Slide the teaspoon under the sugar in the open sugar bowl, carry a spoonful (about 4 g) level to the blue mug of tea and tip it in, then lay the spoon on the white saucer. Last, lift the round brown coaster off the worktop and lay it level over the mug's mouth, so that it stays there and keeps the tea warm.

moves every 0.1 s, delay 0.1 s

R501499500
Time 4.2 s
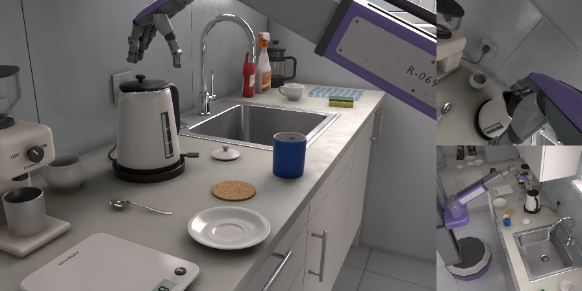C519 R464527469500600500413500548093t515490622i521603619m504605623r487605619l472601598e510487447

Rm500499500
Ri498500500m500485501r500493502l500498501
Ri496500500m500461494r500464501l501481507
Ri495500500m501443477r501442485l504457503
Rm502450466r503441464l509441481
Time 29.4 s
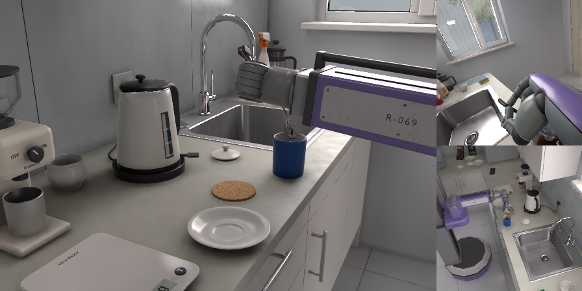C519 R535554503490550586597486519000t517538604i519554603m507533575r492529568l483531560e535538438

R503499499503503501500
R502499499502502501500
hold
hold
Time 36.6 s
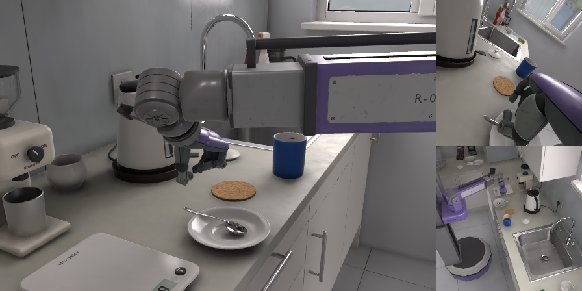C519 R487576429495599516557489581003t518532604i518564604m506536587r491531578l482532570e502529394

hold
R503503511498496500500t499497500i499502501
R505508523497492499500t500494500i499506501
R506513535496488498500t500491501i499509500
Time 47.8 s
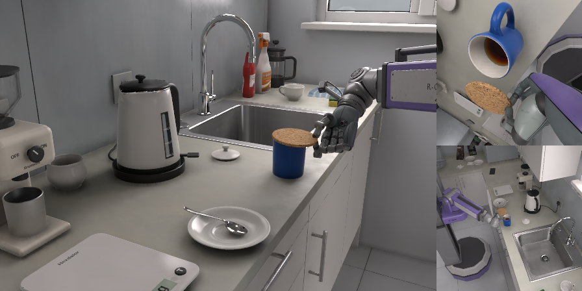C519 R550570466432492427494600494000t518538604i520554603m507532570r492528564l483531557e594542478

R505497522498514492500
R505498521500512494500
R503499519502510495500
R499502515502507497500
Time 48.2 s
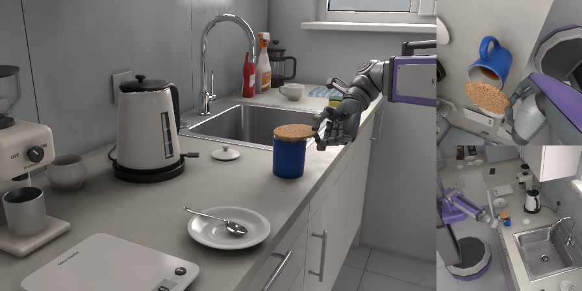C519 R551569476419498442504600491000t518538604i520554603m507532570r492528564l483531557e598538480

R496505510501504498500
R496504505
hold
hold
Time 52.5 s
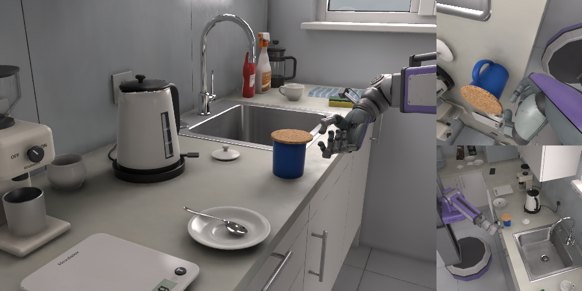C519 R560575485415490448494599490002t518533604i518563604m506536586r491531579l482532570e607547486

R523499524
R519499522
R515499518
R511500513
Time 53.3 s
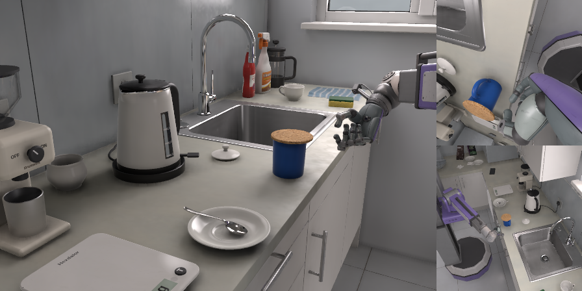C519 R570575497415490448494599490002t518533604i518563604m506536586r491531579l482532570e616547498

hold
hold
hold
hold
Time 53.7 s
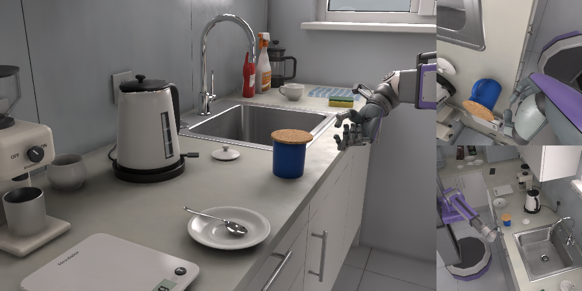C519 R570575497415490448494599490002t518533604i518563604m506536586r491531579l482532570e616547498

hold
hold
hold
hold
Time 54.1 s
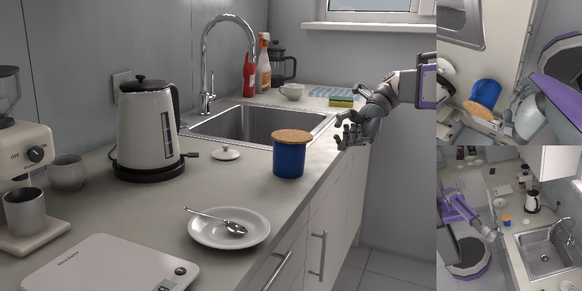C519 R570575497415490448494599490002t518533604i518563604m506536586r491531579l482532570e616547498

done
